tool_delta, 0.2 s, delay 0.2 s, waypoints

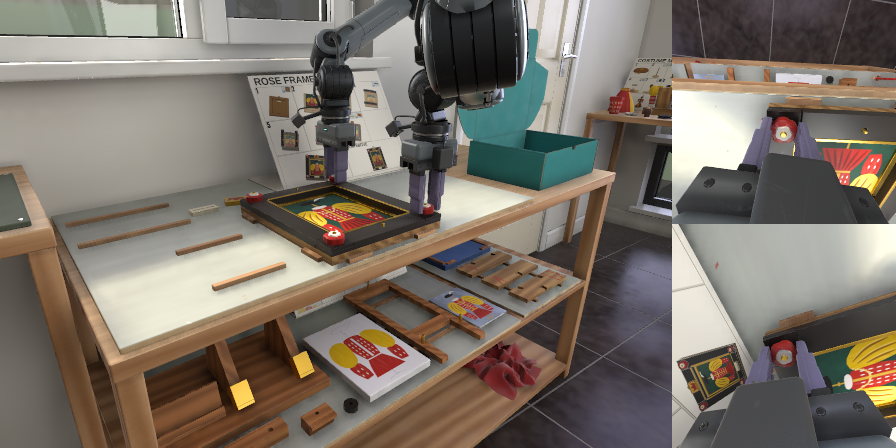R -2 269 1008, 0 100 0, 50 0 -87, 32. L 167 268 789, -1 100 0, -87 -1 -50, 32. Base. Camera 326, 0 36 93, 100 1 0

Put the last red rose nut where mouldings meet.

R501500500500500511490 L500499500500500512490 B500501500
